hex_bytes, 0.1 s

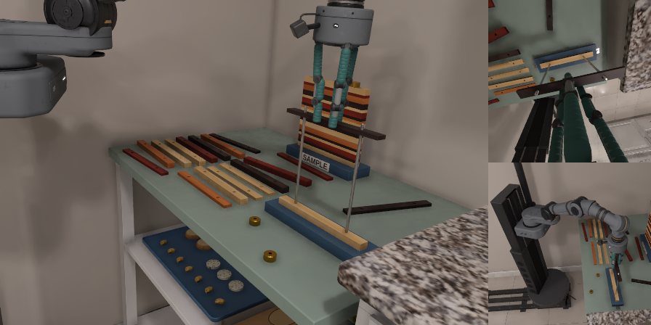R 175 189 809, -1 100 0, 90 1 -43, 32. Base. Camera 442, 2 34 94, 100 -5 0

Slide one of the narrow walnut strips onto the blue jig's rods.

800800841800800800D27800800800
